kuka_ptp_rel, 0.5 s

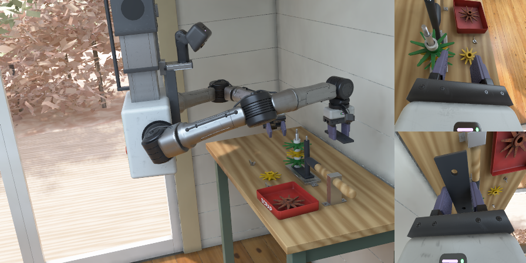R joints 113 22 -118 54 -62 89 -74, 678 -233 234, 0 0 -100, -98 -18 0, 39. L joints 86 44 -89 105 130 -38 130, 517 49 164, 1 -88 -47, -100 -1 0, 48. Torso joints 531. Base. Camera 112 -1828 868, 4 94 -33, 99 -7 -10

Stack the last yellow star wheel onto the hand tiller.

R: PTP_REL {A1 0.37, A2 -0.19, A3 0.12, A4 -0.43, A5 0.19, A6 0.60, A7 -0.17}
R: GRIP(29.2)
L: PTP_REL {A1 -0.74, A2 -3.93, A3 -10.58, A4 7.39, A5 -9.87, A6 14.97, A7 6.84}
SET_torso({t1 -6.0})
